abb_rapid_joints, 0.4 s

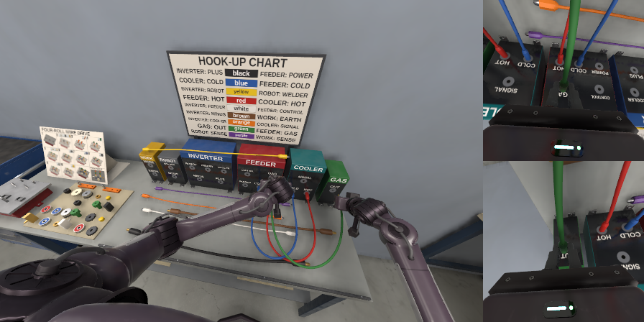R joints 17 26 -12 91 -31 -51 45, 656 -250 1021, 70 5 -71, -9 100 -1, 15. L joints 36 16 -57 94 15 -83 52, 611 43 1064, 67 14 -72, -20 98 1, 16. Torso joints 889. Base. Camera 137 24 1608, 71 24 -66, 32 -95 0
T_ROB_R: MoveAbsJ [17.0,26.0,-12.3,90.6,-31.0,-51.1,45.2], vmax, fine, tool0;
T_ROB_R: g_MoveTo 15.2;
T_ROB_L: MoveAbsJ [35.5,16.5,-57.0,94.0,15.0,-82.8,51.7], vmax, fine, tool0;
T_ROB_L: g_MoveTo 15.6;
Set_torso [888.7];
Set_base [0.0,0.0,0.0];

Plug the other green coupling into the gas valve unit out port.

T_ROB_R: MoveAbsJ [19.8,24.8,-11.7,83.5,-35.4,-47.3,43.1], vmax, fine, tool0;
T_ROB_R: g_MoveTo 0.0;
T_ROB_L: MoveAbsJ [32.5,14.6,-53.6,90.0,12.6,-77.4,49.3], vmax, fine, tool0;
T_ROB_L: g_MoveTo 0.0;
Set_base [0.0,0.2,0.0];
